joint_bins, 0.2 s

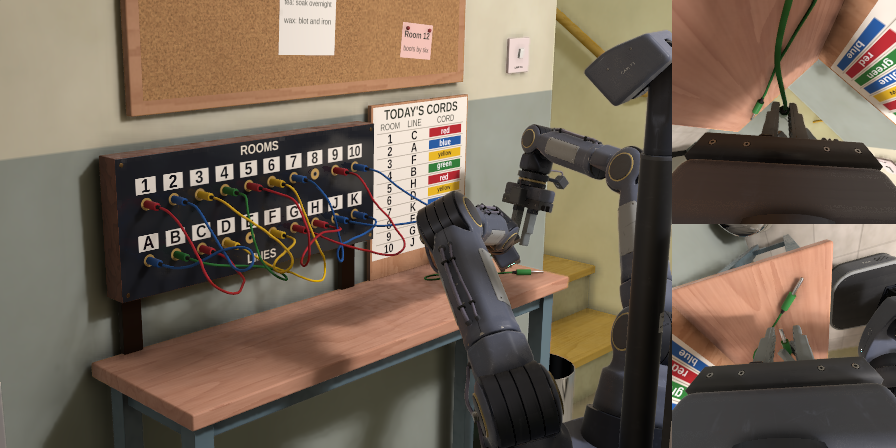R joints 27 28 12 51 -10 97 -99, 508 -423 85, 4 25 -97, -99 16 0, 25. L joints -38 61 25 67 -70 18 -17, 514 -360 62, 49 -74 -47, 67 -4 74, 12. Torso joints 255. Base. Camera -704 1314 630, 70 -67 -24, -69 -72 0

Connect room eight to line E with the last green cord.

131 119 124 141 133 117 150 58 128 128 128 128 128 128 128 1 128 128 128 128
